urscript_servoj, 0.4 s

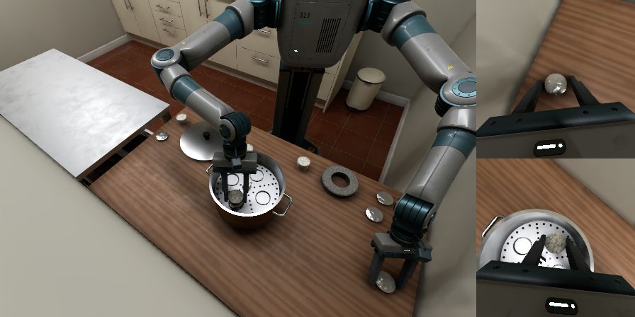R joints 81 40 -88 94 -113 74 -127, 730 -230 928, 34 3 -94, 8 -100 0, 51. L joints 84 21 -119 52 80 -39 51, 891 256 819, 50 4 -86, 8 -100 0, 73. Torso joints 740. Base. Camera 1054 -147 1586, -59 -12 -80, -16 99 -4
servoj([1.4092, 0.6992, -1.5394, 1.6461, -1.9803, 1.2867, -2.2246]) # right
rq_move(153) # right
servoj([1.4674, 0.3597, -2.0829, 0.9068, 1.3925, -0.6788, 0.8833]) # left
rq_move(109) # left
set_torso([0.740])
set_base([0.000, 0.000, 0.0000])

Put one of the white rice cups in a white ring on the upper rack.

servoj([1.3914, 0.6979, -1.5454, 1.6393, -1.9957, 1.2688, -2.2238]) # right
rq_move(156) # right
servoj([1.4640, 0.3581, -2.0825, 0.9024, 1.3912, -0.6769, 0.8829]) # left
set_base([0.000, 0.000, 0.0001])
